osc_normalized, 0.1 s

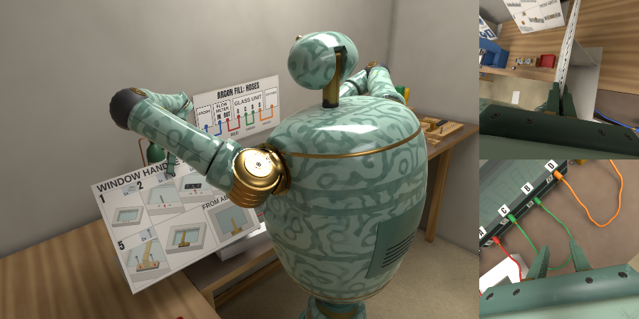R 407 -273 171, 43 -25 -87, -50 -86 0, 38. L 383 295 325, -47 50 -73, 84 -1 -54, 3. Base. Camera -460 595 749, 76 -49 -43, -58 -81 -9

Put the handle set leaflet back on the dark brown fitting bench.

[0.000, 0.000, 0.000, 0.000, 0.000, 0.000, 0.31, -0.016, -0.120, 0.002, -0.008, 0.006, 0.000, 0.92, 0.000, 0.000, 0.000]
